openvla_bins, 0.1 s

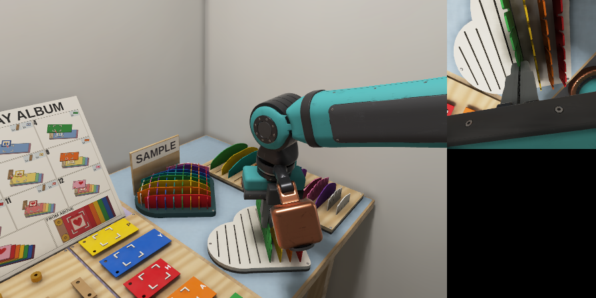R 91 146 676, -4 86 51, 100 0 7, 1. Base. Camera 482, 3 -90 -44

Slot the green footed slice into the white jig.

127 129 128 127 127 128 0 128 128 128
